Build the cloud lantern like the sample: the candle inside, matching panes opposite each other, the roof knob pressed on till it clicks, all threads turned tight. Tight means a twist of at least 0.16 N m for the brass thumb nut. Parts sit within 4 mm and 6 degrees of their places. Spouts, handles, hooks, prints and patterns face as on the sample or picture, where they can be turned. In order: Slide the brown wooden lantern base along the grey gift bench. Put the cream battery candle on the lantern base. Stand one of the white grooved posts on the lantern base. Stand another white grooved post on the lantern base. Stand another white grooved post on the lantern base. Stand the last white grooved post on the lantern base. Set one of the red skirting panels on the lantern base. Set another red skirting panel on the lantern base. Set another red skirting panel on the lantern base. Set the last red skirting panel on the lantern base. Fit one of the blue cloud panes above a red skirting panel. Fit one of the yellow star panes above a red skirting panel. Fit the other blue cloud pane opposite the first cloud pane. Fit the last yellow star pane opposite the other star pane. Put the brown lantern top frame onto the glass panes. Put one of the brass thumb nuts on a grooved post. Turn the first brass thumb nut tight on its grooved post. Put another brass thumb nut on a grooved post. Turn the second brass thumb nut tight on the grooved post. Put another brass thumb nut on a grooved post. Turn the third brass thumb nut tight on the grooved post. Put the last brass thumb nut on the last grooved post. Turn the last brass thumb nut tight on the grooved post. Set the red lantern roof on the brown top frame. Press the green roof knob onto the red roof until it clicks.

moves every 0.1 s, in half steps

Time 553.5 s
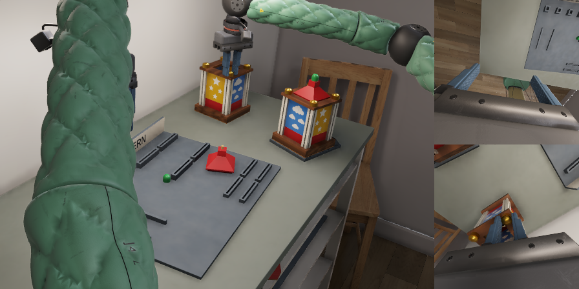C529 R522641610500600500412500453022e648602594 L466597415500600500552500585110e497585300

R502500499500600500494
R503500501500598500500
R503500501500594500500e485496496
R503500501500578500500
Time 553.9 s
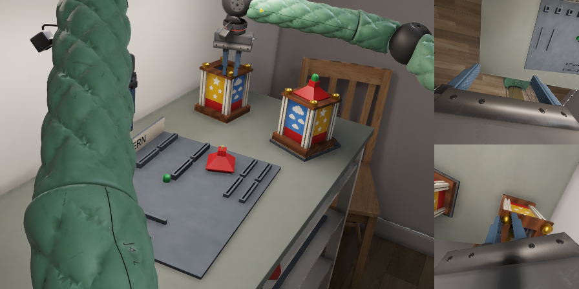C529 R522641610500600500403500522022e648601594 L466597415500600500552500585110e497585300

R502500499500564500500
R502500499500556500500
R502500499500552500500
R503500501500552500500
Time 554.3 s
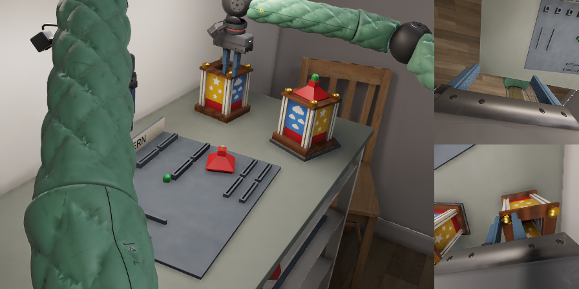C529 R522641610500600500421500561022e648600594 L466597415500600500552500585110e497585300

R503500501500550500500
R503500501500538500500
R503500501500524500500
R502498499500494500500
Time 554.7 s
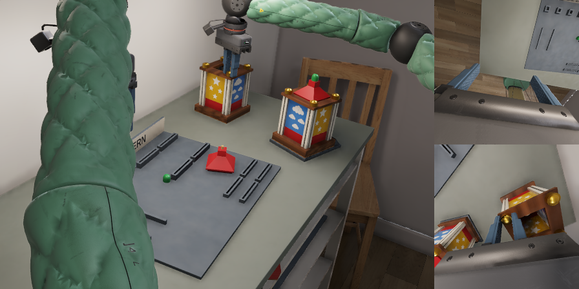C529 R522641610500600500437500578022e648600594 L466597415500600500552500585110e497585300

hold
hold
hold
hold
R503498501500514500490
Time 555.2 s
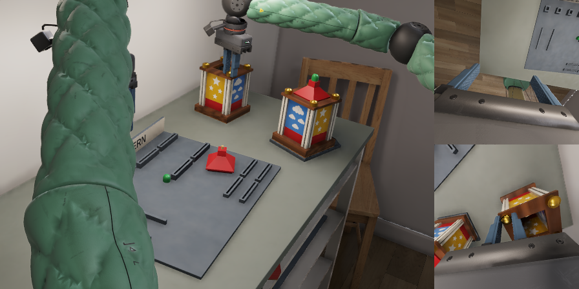C529 R522641610500600500434500575022e648600594 L466597415500600500552500585110e497585300

R503500501500528500500
R503502501500532500500
R503504501500532500500
R503504501500522500500
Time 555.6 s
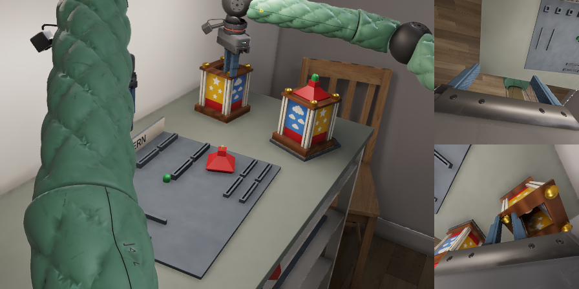C529 R522641610500600500452500588022e648600594 L466597415500600500552500585110e497585300

hold
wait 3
R503500501
R503498501500502500512
hold
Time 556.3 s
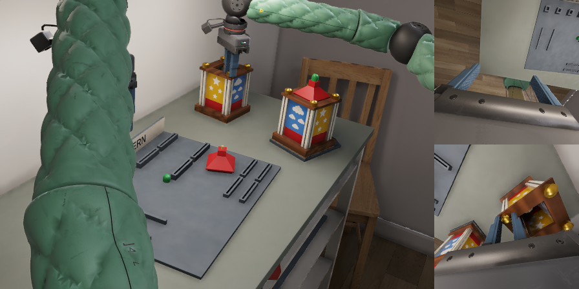C529 R522641610500600500453500588026e648600594 L465597415500600500552500585110e497586300

hold
hold
hold
hold
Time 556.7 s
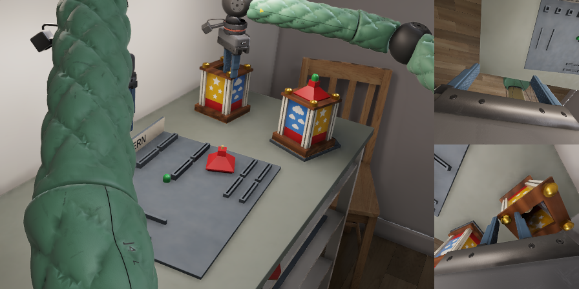C529 R522641610500600500453500588034e648600594 L466597415500600500552500585110e497585300

hold
R502496499
hold
R502494499
R502488499
R502478496
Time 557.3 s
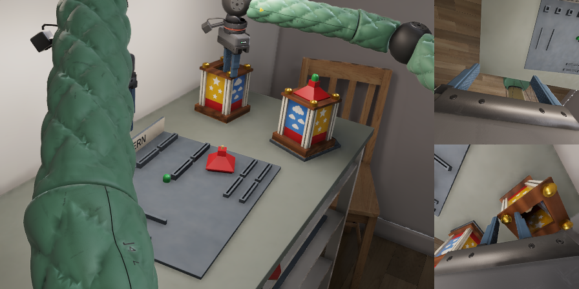C529 R522640610500600500453500589034e648600594 L466597415500600500552500585110e497585300

R502466492500508500500
R503458486500516500507
R502458474500526500500
R500466464500532500500e483482492
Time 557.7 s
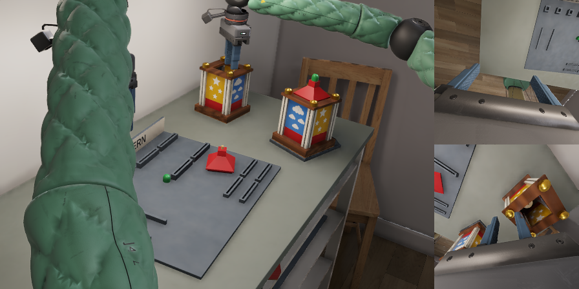C529 R522633607500600500464500593041e647597593 L466597415500600500552500585110e497585300

R499476455500536500500
R500482450500538500500
R499490448500538500500
R499492448500536500500
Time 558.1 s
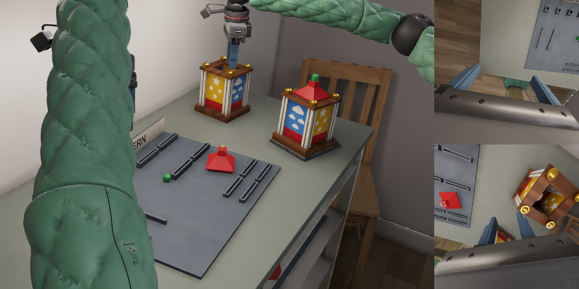C529 R521629597500600500492500600041e647594593 L466597415500600500552500585110e497585300

R500496447500536500500
R500496447500536500500
R500500447498536501500
R500502447498536501500
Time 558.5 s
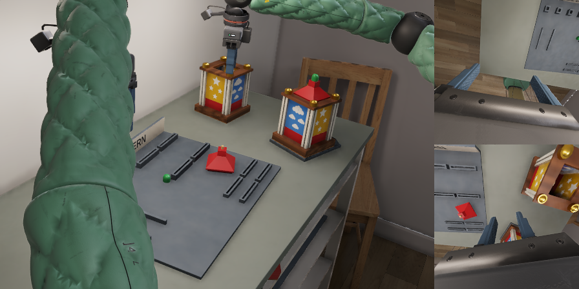C529 R521629586500600500519500598041e647593592 L466597415500600500552500585110e497585300

R500504447500538500500e481492493
R499504448500536500500
R500504450500536500500
R500506450498536501500
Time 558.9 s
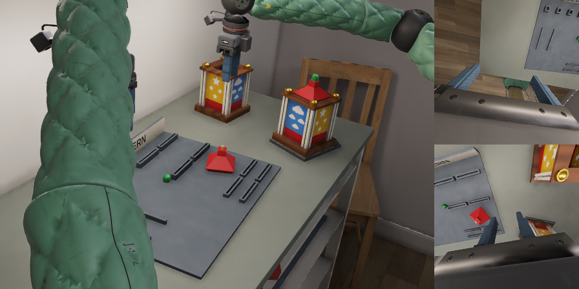C529 R520631574500600501545500589041e645591592 L465597415500600500552500585110e497585300

R501508448498538501500
R500510450500538500500
R500512450500536500500
R500514450500536500500
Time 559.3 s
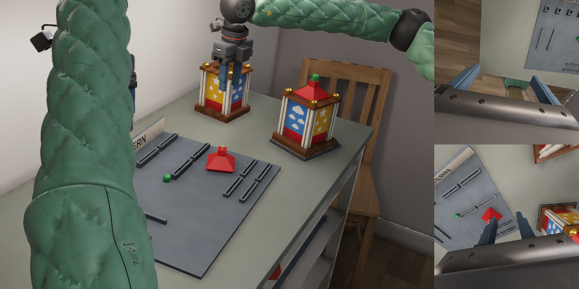C529 R520633563500600501569500573041e643591591 L465597415500600500552500585110e497585300

R500516450499536498500
R501516451498536501500
R500518454498538501500e478496493
R501520456500538500500e476496492
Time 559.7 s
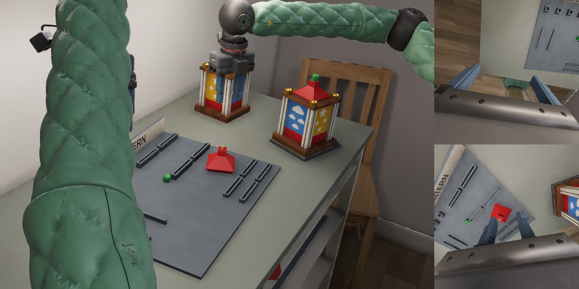C529 R519638552500600500586500550041e640590590 L465597415500600500552500585110e497585300

R501522456500536500500
R501528456500536500500
R499530460500536500500
R500534464498538501500
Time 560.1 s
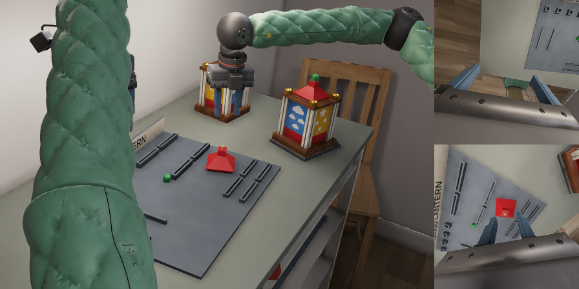C529 R519644543500600501597500525041e637590589 L465597415500600500552500585110e497585300

R501538470498538501500
R503542476500536500500
R502544482500530500500
R502542489500522500500e482518498
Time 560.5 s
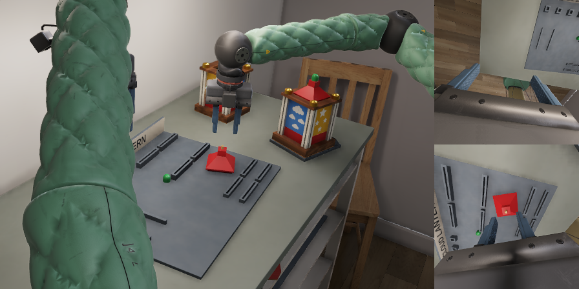C529 R519654537500600500600500498041e634593589 L465597415500600500552500585110e497585300

R502532496498512501500e486512497
R502522499498506501500
R503510501500502500500
hold
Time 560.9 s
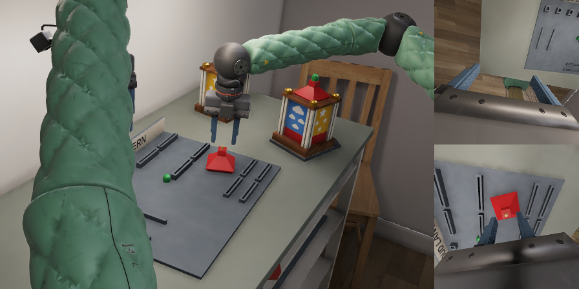C529 R518659536500600500600500492041e634594589 L465597415500600500552500585110e497586300

hold
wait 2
R504496502
hold
R504498502
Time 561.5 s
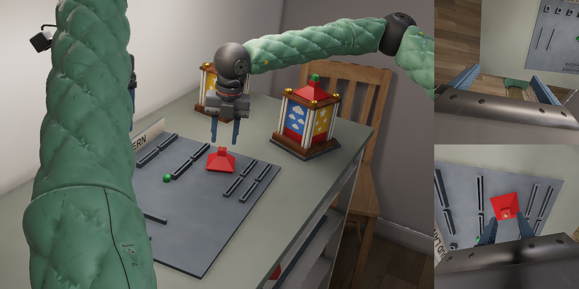C529 R519659537500600500600500492041e634594589 L465597415500600500552500585110e497586300

hold
hold
hold
R503504501
R502514499
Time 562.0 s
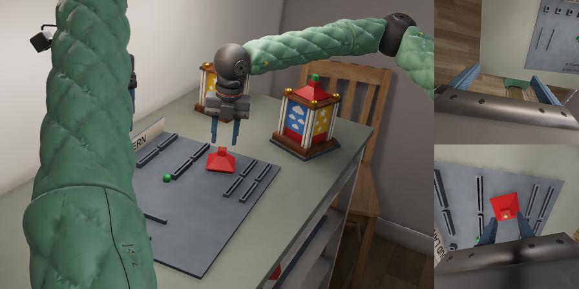C529 R519660537500600500600500492041e634594589 L465597414500600500552500585110e497586300

R500526500
R501534502
R503528501
R503518501
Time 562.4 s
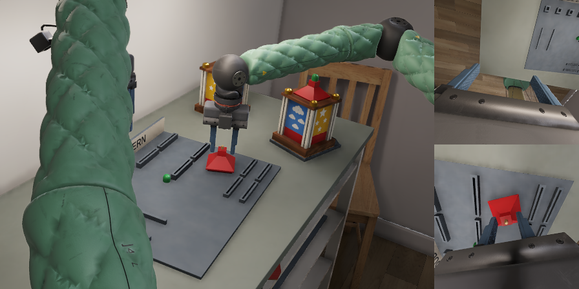C529 R518667537500600500600500492041e633597589 L465597415500600500552500585110e497586300

R502508499
hold
hold
R503496501500500500476
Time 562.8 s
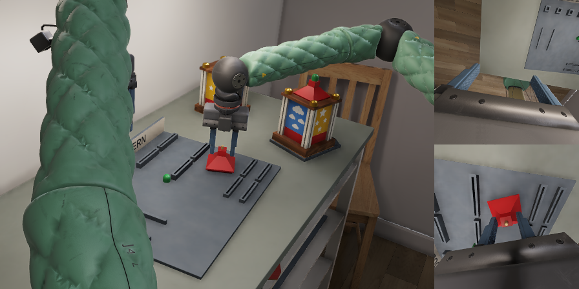C529 R518668537500600500600500492041e633598589 L465597414500600500552500585110e497586300

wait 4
R503498501500500500495
hold
hold
R504488502498498501500
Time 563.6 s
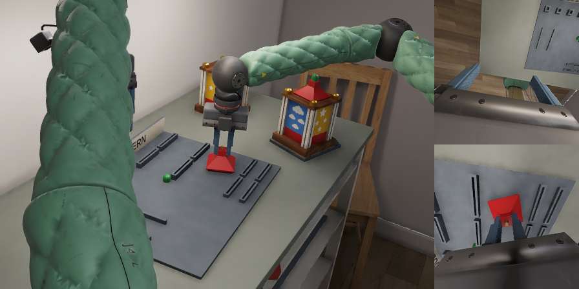C529 R518668537500600500600500492021e633598589 L465597415500600500552500585110e497586300

R503474505498496501500
R503454512500490500500
R502436525501484502500
R504424545501478502500e512478499
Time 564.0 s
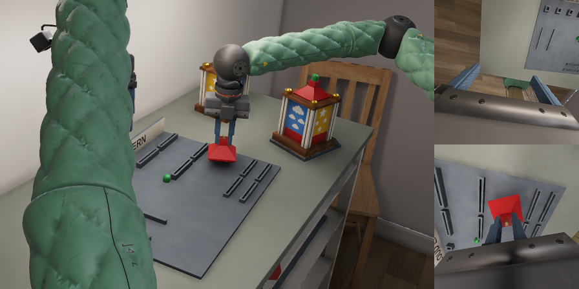C529 R518659540500600500600500500021e635595590 L465597415500600500552500585110e497586300

R505422562500474500500e514478500
R506424576500472500500
R504432584500472500500
R505440589502474499500
